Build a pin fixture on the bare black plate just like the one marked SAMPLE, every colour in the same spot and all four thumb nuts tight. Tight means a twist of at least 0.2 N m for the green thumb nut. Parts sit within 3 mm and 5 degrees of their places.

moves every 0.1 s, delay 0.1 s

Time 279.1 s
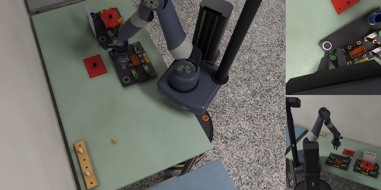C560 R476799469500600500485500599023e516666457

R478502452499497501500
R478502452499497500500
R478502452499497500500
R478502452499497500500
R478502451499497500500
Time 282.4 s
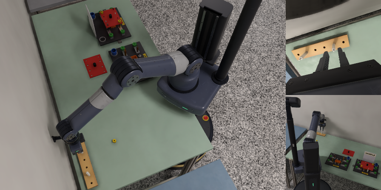C560 R429808356500600500461500592028e489705399

R502524502
R500517501
R500509500
hold
R501500501
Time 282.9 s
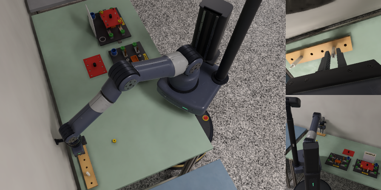C560 R429818357501600499461501592020e486711397

R501500501500500500487
hold
hold
hold
hold
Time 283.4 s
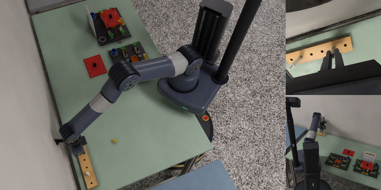C560 R429818357501600499461501592011e486711397

hold
R501493501500500500504
R501486501
R502479503
R504475508500502500500
R510474522500505500500
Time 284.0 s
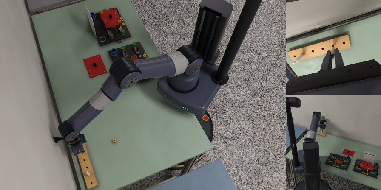C560 R430812357501600499462501592011e488707398

R516476536500508500500
R520483544500510500500
R522490547500511500500
R522494548501511500500
R523494549501511500500
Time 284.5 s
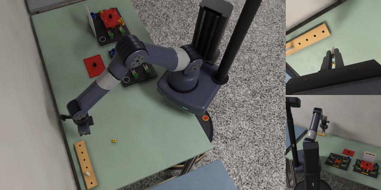C560 R439802379500600499478501598011e494689410

R522494547500511500500
R522493547500511500500
R522494548501510500500
R522494547501510500500
R522494547500511499500
